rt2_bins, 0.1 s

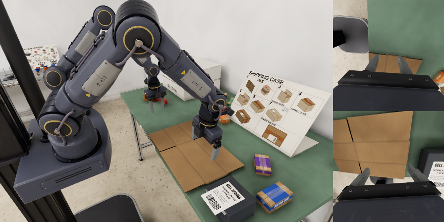R 483 -316 139, 0 19 -98, 0 -98 -19, 110. L 483 106 121, 0 -6 -100, 100 0 0, 55. Base. Camera 124 -785 621, 37 80 -48, 88 -46 -9

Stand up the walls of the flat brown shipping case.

0 128 128 128 128 128 128 0 128 128 128 128 128 128 127 139 129 124
